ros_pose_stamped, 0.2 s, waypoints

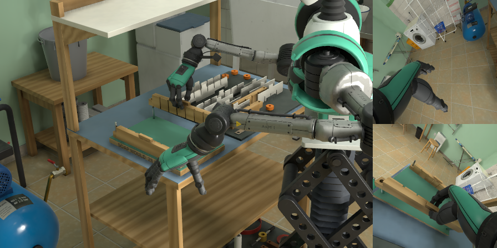R 491 -260 934, 0 1 -100, 50 87 1, 15, tips 15 32 124, 24 61 126, 6 62 126, -10 43 56, -22 42 51. L 336 449 1069, 0 0 -100, -100 0 0, 96, tips 15 12 123, 21 -106 124, 4 -106 125, -13 -107 122, -28 -104 102. Base. Camera 46 1548 1833, 21 -86 -47, -98 -22 -3
right_pose: {position: {x: 0.4906, y: -0.2597, z: 0.9341}, orientation: {x: 0.258, y: 0.966, z: 0.006, w: 0.000}}
right_gripper: {position: 0.0148}
right_thumb: {thumb_x: 0.0149, thumb_y: 0.0318, thumb_z: 0.1241}
right_index: {index_x: 0.0243, index_y: 0.0614, index_z: 0.1256}
right_middle: {middle_x: 0.0059, middle_y: 0.0619, middle_z: 0.1256}
right_ring: {ring_x: -0.0103, ring_y: 0.0430, ring_z: 0.0562}
right_little: {little_x: -0.0220, little_y: 0.0416, little_z: 0.0508}
left_pose: {position: {x: 0.3364, y: 0.4490, z: 1.0690}, orientation: {x: -0.707, y: 0.707, z: -0.002, w: 0.001}}
left_gripper: {position: 0.0960}
left_thumb: {thumb_x: 0.0151, thumb_y: 0.0120, thumb_z: 0.1231}
left_index: {index_x: 0.0211, index_y: -0.1057, index_z: 0.1242}
left_middle: {middle_x: 0.0040, middle_y: -0.1062, middle_z: 0.1253}
left_ring: {ring_x: -0.0125, ring_y: -0.1069, ring_z: 0.1215}
left_little: {little_x: -0.0281, little_y: -0.1044, little_z: 0.1022}
base: {forward: 0.0000, left: 0.0000, turn_left: 0.000}

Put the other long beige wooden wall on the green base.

right_pose: {position: {x: 0.4898, y: -0.2591, z: 0.9299}, orientation: {x: 0.258, y: 0.966, z: 0.006, w: 0.000}}
right_gripper: {position: 0.0001}
right_thumb: {thumb_x: 0.0166, thumb_y: 0.0498, thumb_z: 0.1181}
right_index: {index_x: 0.0225, index_y: 0.0515, index_z: 0.1224}
right_middle: {middle_x: 0.0055, middle_y: 0.0529, middle_z: 0.1222}
right_ring: {ring_x: -0.0104, ring_y: 0.0432, ring_z: 0.0561}
right_little: {little_x: -0.0216, little_y: 0.0417, little_z: 0.0507}
left_pose: {position: {x: 0.3362, y: 0.4492, z: 1.0690}, orientation: {x: -0.707, y: 0.707, z: -0.002, w: 0.001}}
